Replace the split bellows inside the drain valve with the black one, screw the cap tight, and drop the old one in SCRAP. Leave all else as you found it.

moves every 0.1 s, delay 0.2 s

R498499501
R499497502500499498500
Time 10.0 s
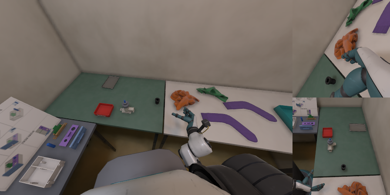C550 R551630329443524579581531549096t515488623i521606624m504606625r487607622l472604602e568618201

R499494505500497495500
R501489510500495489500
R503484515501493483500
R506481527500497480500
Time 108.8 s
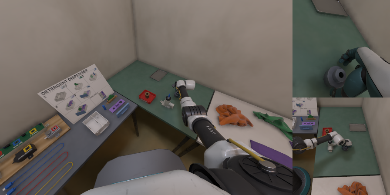C550 R573670405500600500504500600066t515507625i524588625m506587625r490540566l478539560e554602306

R499505497500500499500
R499501497t500511500i500489500m500489500
Rt500503500i500501500m500500499r500500499l501500499
Rt501512499i499498500m500497499r500500497l501500497
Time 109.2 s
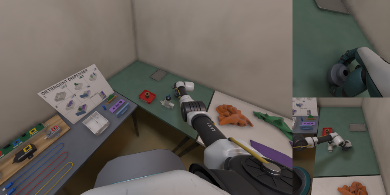C550 R573674406500600500504500600051t515513625i524579626m506579625r490540566l478539560e553598309

Rt502520497i499493499m500493498
Rt502520496i499491498m500491498r500500497l501500497
Rt501521496i499487498m499487498r500500497l501500497
Rt501521496r500500497
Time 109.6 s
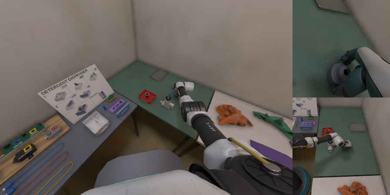C550 R573675406500600500504500600050t515515625i524579626m506580625r490540564l479539557e553598309

R499498498r500500497l500500498
Rr500500497l500500498
R499497498500499500500
R499494498500496500500r500501497l500501498
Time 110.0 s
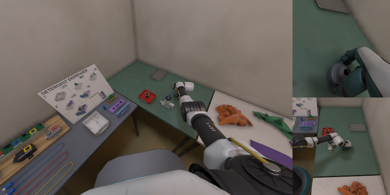C550 R573675406500600500504500600049t515515624i524578625m506578625r490540561l479539555e553598309

R500487498500492500500
R500480498500487500500
R497474496500483500500
R494469494500481500500t500522496m501488497r499501499l500501499
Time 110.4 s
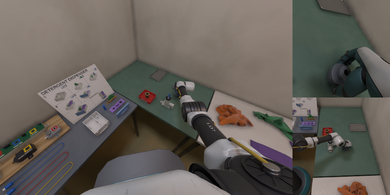C550 R573673405500600500499500600049t515515624i524578625m506578625r490540557l479540552e554599308

R490467490500480500500
R487465487500480500500
R484465484500480501500r500502499l500501499
R482466482500480501500
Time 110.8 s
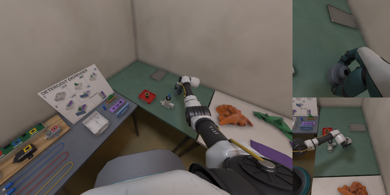C550 R571661403501600500471500596049t515515624i524578625m507578625r490541556l478541551e560604303

R481467481500480500500
R479469480500480500500
R478470480499480501500
R478471479499480501500
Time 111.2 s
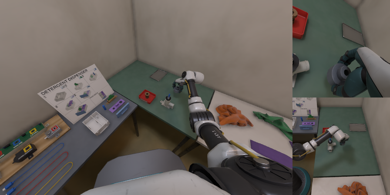C550 R564648396501600501446500584049t515515624i524578625m507578625r490543556l478542550e564607299

R477473478499480500500
R476479477499480500500
R474486476499481501500
R473493476500482501500
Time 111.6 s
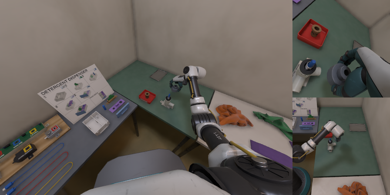C550 R556639389501600501427500568049t514515624i524578625m507578625r490543556l478542550e565608298

R476498478500484501500
R483500484499489500500
R491500490499494500500
hold
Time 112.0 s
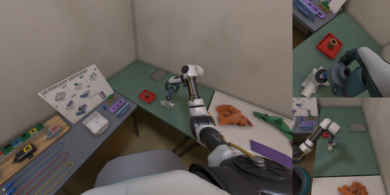C550 R547636380500600501412500548049t514515624i524578625m507578625r490543556l478542550e564610295

R498498498
Rt502522496
hold
hold
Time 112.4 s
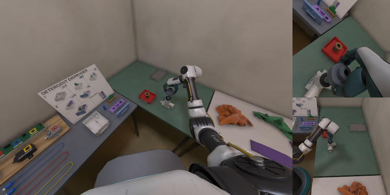C550 R544637378500600500410500543049t515515624i524578625m507578625r490543556l478542550e563611295

hold
hold
R499499499
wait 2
R499498499
